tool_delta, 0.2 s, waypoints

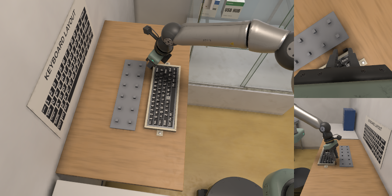R 16 751 601, -30 93 20, 56 0 83, 27. Base. Camera 1652, -1 87 49, 100 1 0

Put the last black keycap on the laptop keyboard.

R504503506506497482500 B500500500
